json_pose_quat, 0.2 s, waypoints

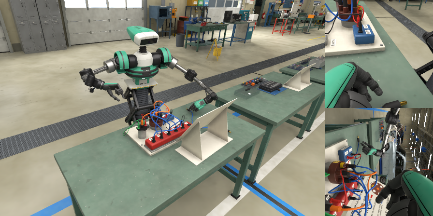R 505 -357 302, 66 40 -63, -42 90 12, 15, tips 15 26 124, 15 69 125, 6 43 74, -10 40 66, -21 39 59. L 430 302 45, -63 -16 -76, -24 97 -1, 15, tips 15 -25 124, 15 -68 125, 7 -43 74, -10 -40 66, -21 -39 60. Base. Camera 1724 -690 917, -77 41 -48, 45 89 4
{"right": {"position": [0.505, -0.357, 0.302], "rotation": [0.403, -0.172, 0.887, 0.148], "gripper": 0.015, "thumb": [0.015, 0.026, 0.124], "index": [0.015, 0.069, 0.125], "middle": [0.006, 0.043, 0.074], "ring": [-0.010, 0.040, 0.066], "little": [-0.021, 0.039, 0.059]}, "left": {"position": [0.430, 0.302, 0.045], "rotation": [0.343, 0.110, -0.931, 0.047], "gripper": 0.015, "thumb": [0.015, -0.025, 0.124], "index": [0.015, -0.068, 0.125], "middle": [0.007, -0.043, 0.074], "ring": [-0.010, -0.040, 0.066], "little": [-0.021, -0.039, 0.060]}, "base": [0.000, 0.000, 0.000]}

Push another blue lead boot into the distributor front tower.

{"right": {"index": [0.014, 0.069, 0.125], "middle": [0.006, 0.044, 0.074], "ring": [-0.010, 0.040, 0.065]}, "left": {"position": [0.427, 0.301, 0.042], "thumb": [0.015, -0.025, 0.125], "middle": [0.006, -0.043, 0.074]}}
